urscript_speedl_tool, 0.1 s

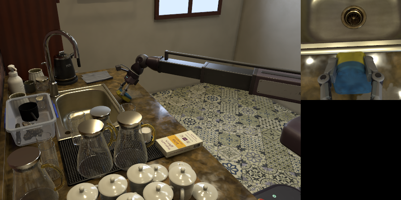R -147 598 1192, -58 77 -27, -43 0 90, 37. Camera 1454, 1 48 88, 100 -1 0

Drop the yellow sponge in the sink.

speedl(in_tool([0.127, -0.042, -0.001, -0.02, 0.58, -0.02]), a=5)
rq_move(124)
